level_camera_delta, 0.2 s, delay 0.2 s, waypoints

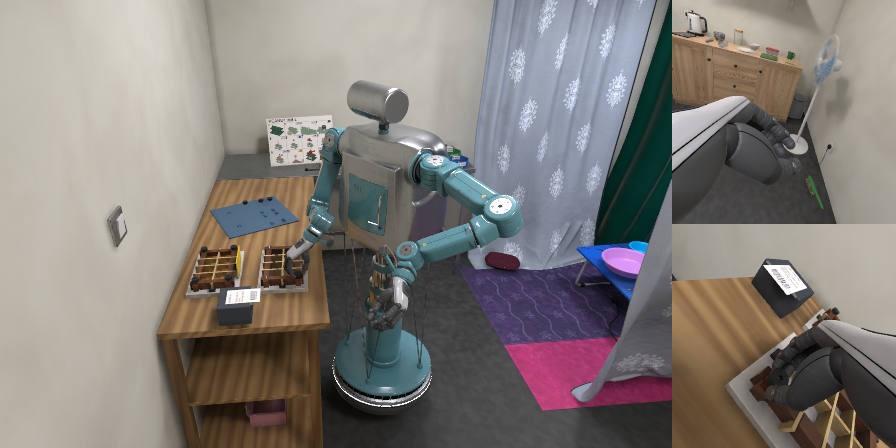R -153 956 1421, 0 100 0, -94 0 -34, 20, tips 14 29 124, 24 64 125, 5 64 125. L 89 799 956, -76 57 -31, -38 0 92, 13, tips 15 -33 124, 21 -61 125, 4 -61 125. Base. Camera 1020, -1 47 88, 100 1 0

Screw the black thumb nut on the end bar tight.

R500500500500443500510t501496500i500505500m500506500 L501500500500500500499t500500500i500500500m500501500 B500500500
